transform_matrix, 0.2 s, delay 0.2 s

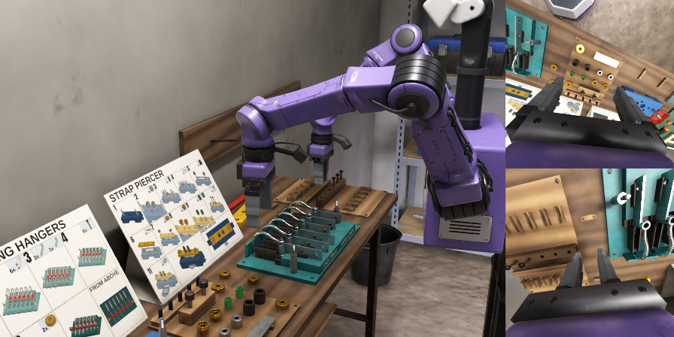R 443 -349 118, 1 1 -100, 20 98 1, 30. L 479 284 261, 0 0 -100, 0 100 0, 94. Base. Camera 177 1411 759, 26 -91 -32, -96 -26 -2
right matrix: -0.979 0.202 0.005 0.443 0.202 0.979 0.010 -0.349 -0.003 0.010 -1.000 0.118; gripper: 0.030
left matrix: -1.000 0.000 0.000 0.479 0.000 1.000 -0.001 0.284 0.000 -0.001 -1.000 0.261; gripper: 0.094
base: 0.000 0.000 0.000

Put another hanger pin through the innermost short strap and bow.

right matrix: -0.979 0.204 0.005 0.431 0.204 0.979 0.000 -0.467 -0.005 0.001 -1.000 0.117
left matrix: -1.000 0.000 0.000 0.479 0.000 1.000 0.000 0.284 0.000 0.000 -1.000 0.261
